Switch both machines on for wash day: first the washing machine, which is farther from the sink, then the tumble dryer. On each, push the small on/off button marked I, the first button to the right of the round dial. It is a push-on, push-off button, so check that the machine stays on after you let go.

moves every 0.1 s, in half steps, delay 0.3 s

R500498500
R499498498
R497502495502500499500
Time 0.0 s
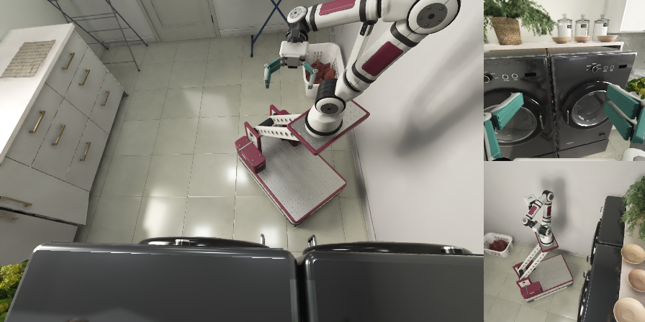C564 R516632377477516404403503524120e606598398

R495506487506498495500
R493512479509496491500
R490516469512496489500
R490522460518496486500
R491526453521494484500
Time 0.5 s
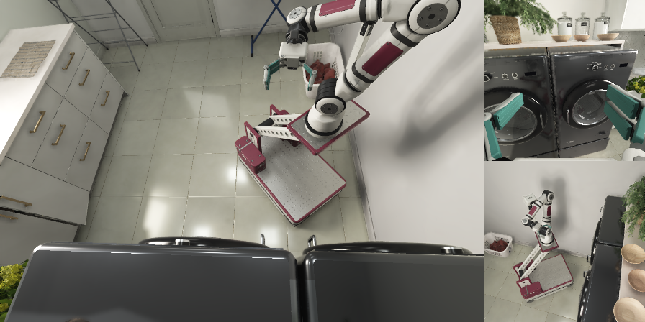C564 R515633375478519404403505523120e606598398

R492532446523494483500
R495534439526496484500
R499536430529496487500
R503538424530496489500
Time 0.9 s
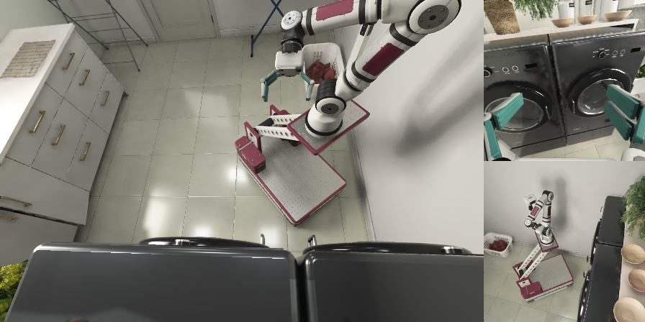C564 R513639365485534407403512520120e604597399

R506538420529498491500
R513540414530498493500
R524538408530498498500
R532536406526496502500e503502505
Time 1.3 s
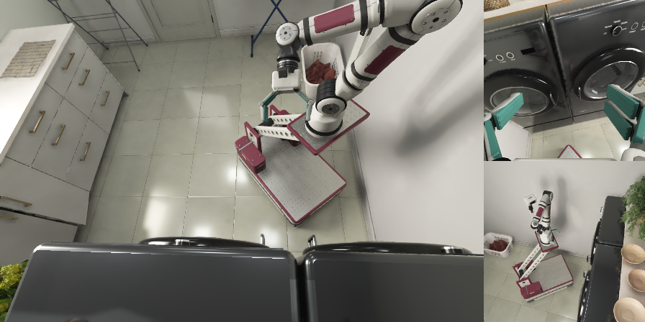C564 R513647350493554416404518520120e604597398

R541532402523496506500e502500508
R552528401520498508500e505502504
R563526401515496508500e508502503
R575524402510494511500e508504503
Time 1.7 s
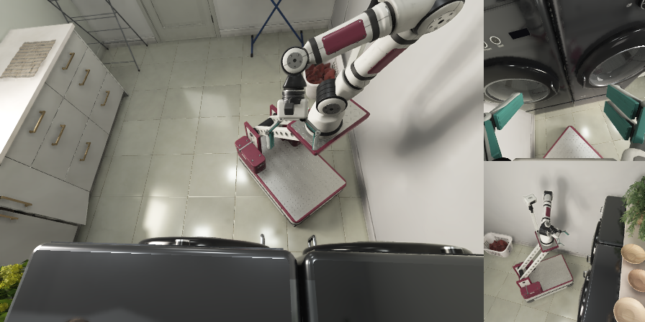C564 R519656329496571430403515521120e604597399

R585520403506494511500e509504504
R597516409501494511500e510504506
R603512417498492510500e509502509
R607510428495492507500e507502510
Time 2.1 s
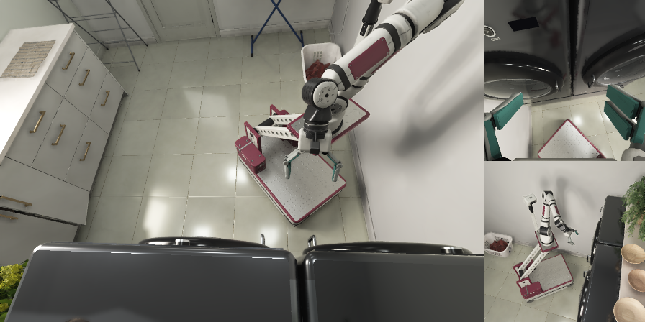C564 R533662307493578438402506519120e605598399

R611510435493490504500e506502508
R605506447493490504500e505502509
R601504456492492502500e503500510
R592502465491492500500e503500510
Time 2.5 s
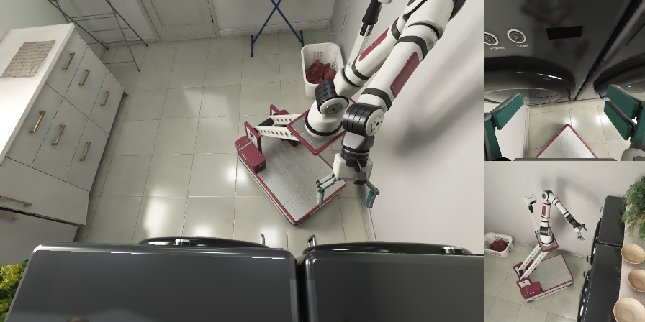C564 R556665289492577436401500513120e607598400

R578500477493492499500e500498509
R565500482493492499500e497498508
R548498488e496498505
R532500492497496499500e497498504
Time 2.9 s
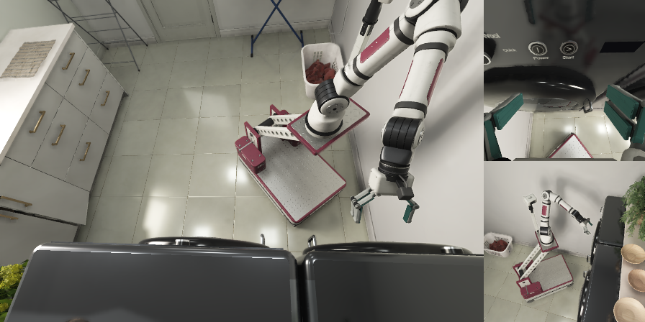C564 R577666279495573432400499507120e609599401

R512498498
R500498500499500498500
hold
hold
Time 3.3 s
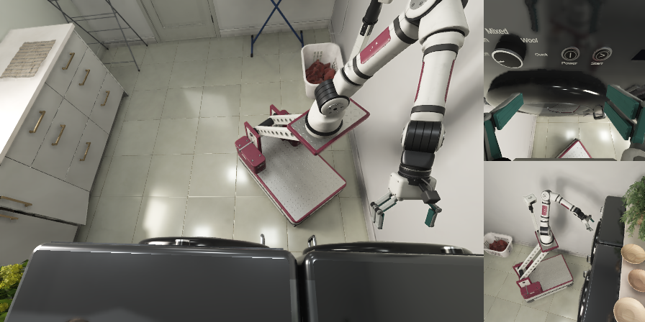C564 R586667277497571430400499503120e609599402

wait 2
R498496501
hold
R498496501
hold
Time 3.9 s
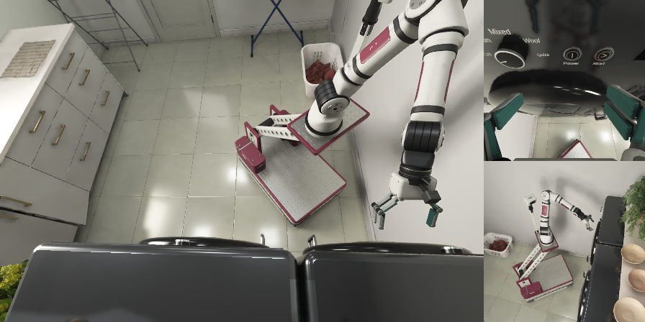C564 R586667277498571429400500504120e608599402

hold
R497496499500500500460
R493492488500500500460
R491490473500500500460
R490492469500500500460
R492492472500500500460
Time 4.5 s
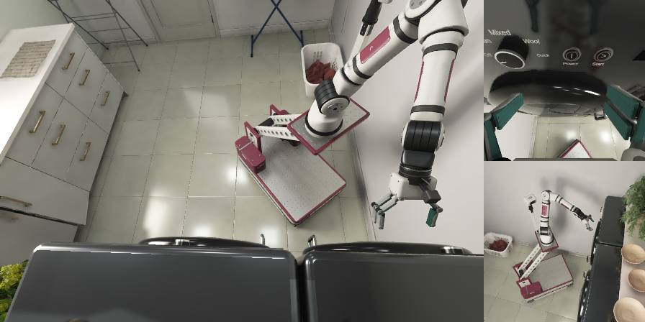C564 R586666277497571429400500504118e608599401

R495492478500500500460
R495496482500500500460
R497498486500500500464
R498498488
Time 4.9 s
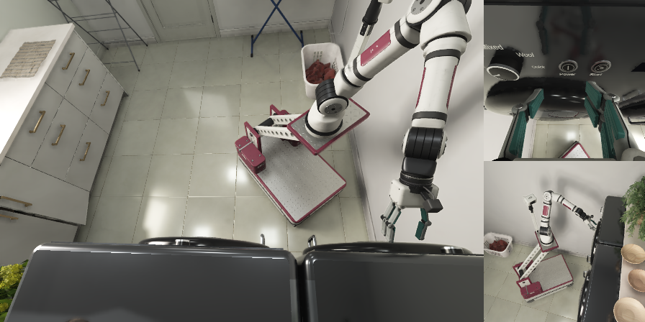C564 R584665270497571430400500504048e608599395

R501496488
R500496487
R499498485
R497498486
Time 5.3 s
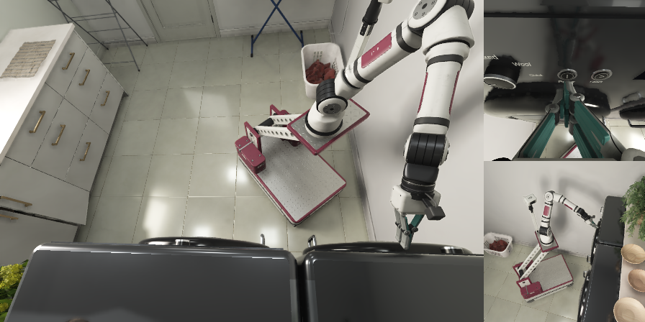C564 R584664267497571430400500504000e608600392

R497498486
hold
R498498501
R499498519
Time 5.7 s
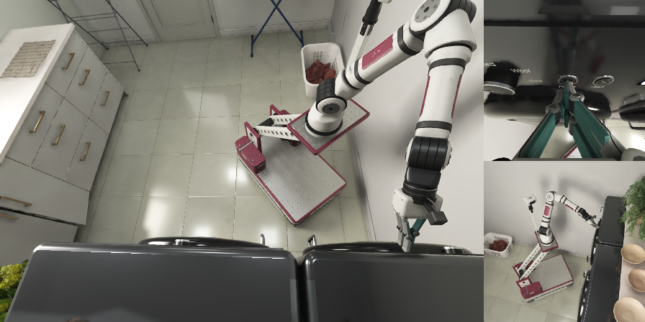C564 R584664265497571430400500504000e609601390

R499496537
R499496541
R501498524
R499498507
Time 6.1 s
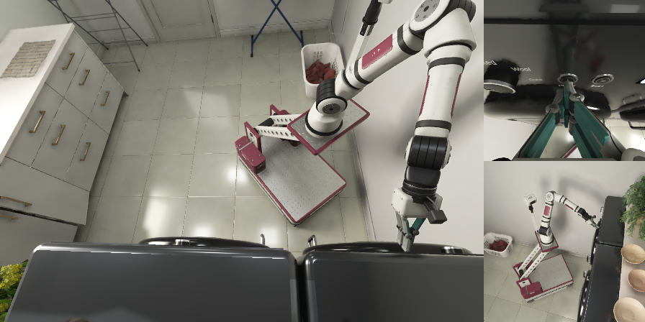C564 R584664268497571430400500504000e608600394

R498498501500500500500
hold
R496498502
R480498508
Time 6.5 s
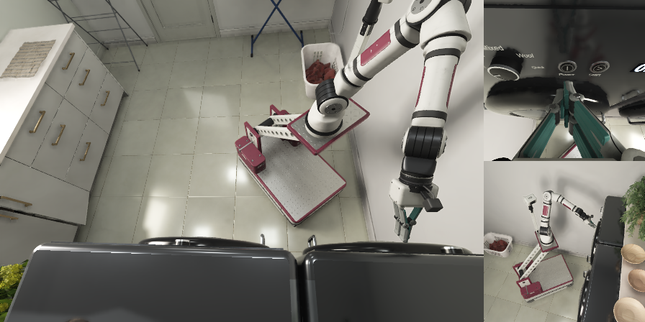C564 R584664272497571429400500504000e608599397

R456498516500502500500
R430496521500504500500
R413496523500506500500
R403496522500506500500
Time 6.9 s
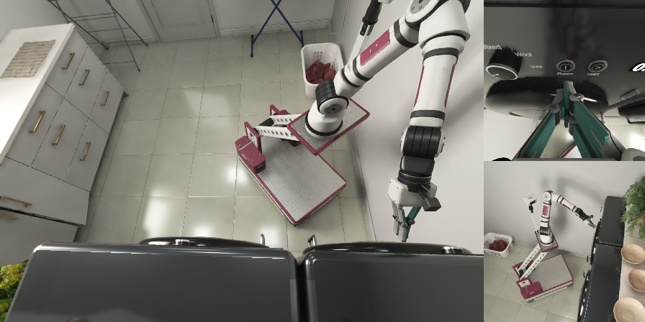C564 R581664273497571429400500504000e605597398

R398498520500506500500
R394498517500506500500
R391498516500506500500
R393496516500506500500
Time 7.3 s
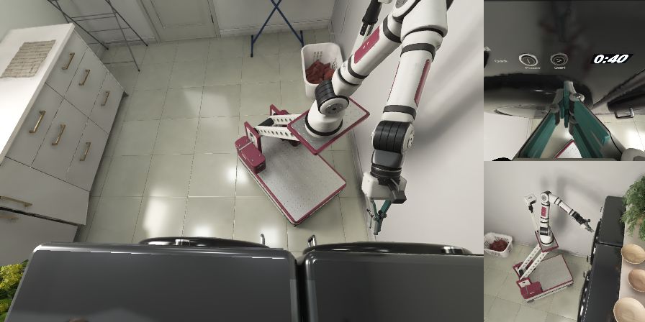C564 R562664278494571429400500508000e593593399

R396496514500508500500
R397496511500508500500
R396496512500506500500
R395496510500506500500
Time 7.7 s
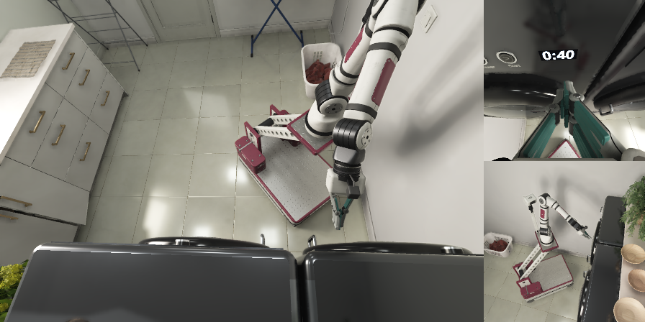C564 R538664281492571430401500512000e578590398

R395498510498506501500
R394496508498506501500
R398496508501506502500
R397496507501506502500
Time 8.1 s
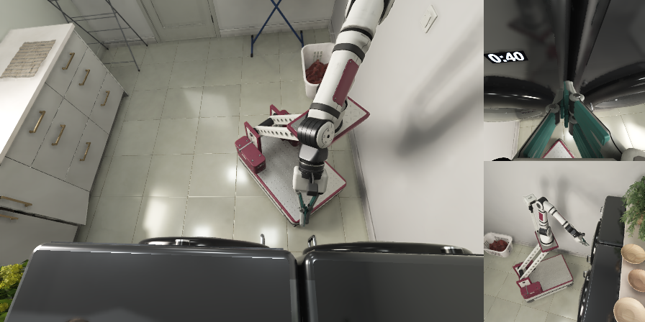C564 R515664284488571430401501517000e556590400

R397496507500506500500
R395496506500508500500
R394496504498508501500
R395496503498506501500
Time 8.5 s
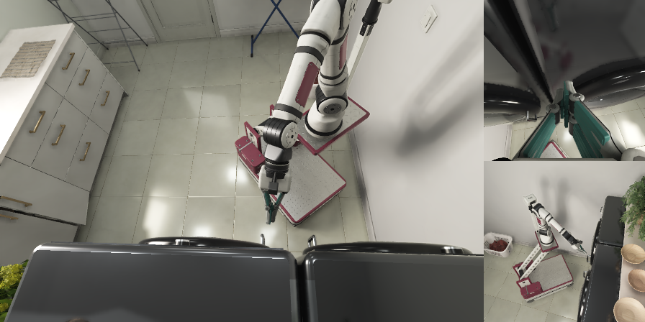C564 R491665286485571431402500521000e539593400

R395496503498506501500e433530492
R396494500498506501500e434532490
R396494500500506500500e438534485
R397496498500508500500e440538480
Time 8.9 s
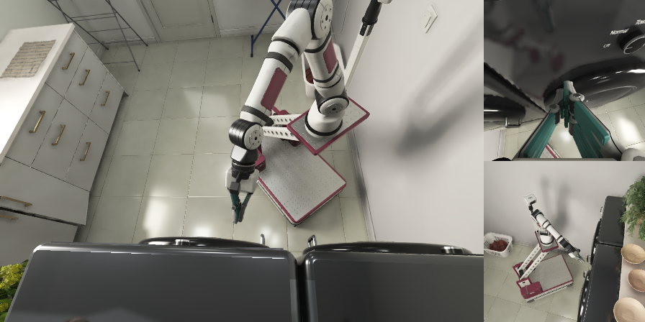C564 R468665287482571432403500526000e525598399

R398496495498508501500
R396496491498506501500
R397496489498506501500
R406496484498506501500
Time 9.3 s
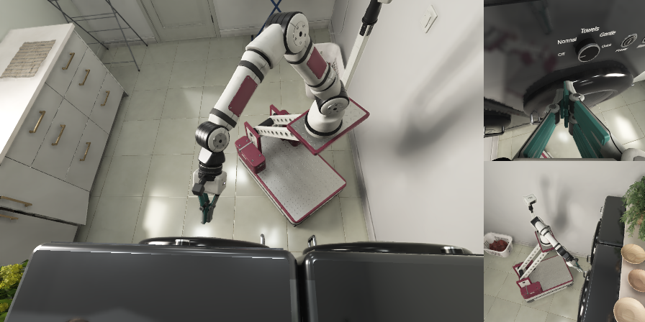C564 R444665286479571433405501531000e511607394

R417494480499506503500
R435494475
R455496474498504501500
R473496478
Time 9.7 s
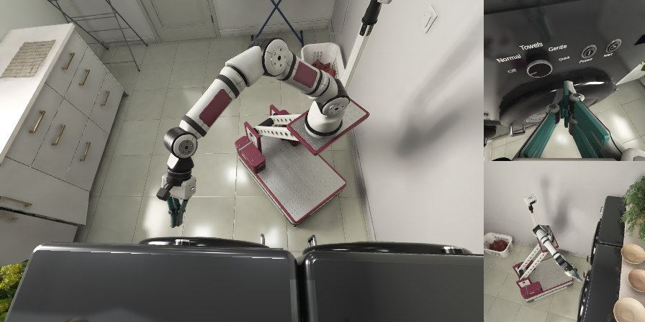C564 R422665284476571434406501534000e499619385

R491494482
R497494490
R501496497500502500500
R501498502
